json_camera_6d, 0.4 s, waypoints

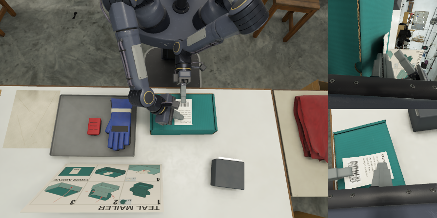R 67 34 841, 63 33 70, -16 94 -30, 0. L 83 -38 890, 0 100 3, 3 3 -100, 0. Base. Camera 1741, 3 -31 -95
{"right": {"position": [0.067, 0.034, 0.841], "rotation": [0.756, -0.082, -0.650, -0.161, 0.939, -0.305], "gripper": 0.000}, "left": {"position": [0.083, -0.038, 0.890], "rotation": [0.999, 0.003, 0.034, 0.034, 0.029, -0.999], "gripper": 0.000}, "base": [0.000, 0.000, 0.000]}

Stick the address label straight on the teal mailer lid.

{"right": {"position": [0.082, 0.042, 0.868], "rotation": [0.755, -0.081, -0.650, -0.162, 0.939, -0.305], "gripper": 0.000}, "left": {"position": [0.084, -0.036, 0.895], "rotation": [0.999, 0.002, 0.032, 0.031, 0.074, -0.997], "gripper": 0.000}, "base": [0.000, 0.000, 0.000]}
